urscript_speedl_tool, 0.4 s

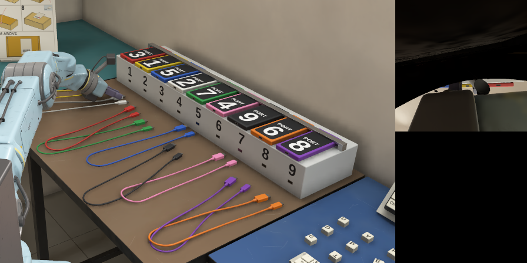R -194 663 1439, 74 54 41, -49 1 87, 14. Base. Camera 679, 3 47 88, 100 -6 0

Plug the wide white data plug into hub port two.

speedl(in_tool([-0.029, -0.069, -0.007, -0.12, -0.01, -0.08]), a=5)
rq_move(255)
set_base([0.000, 0.000, 0.000])
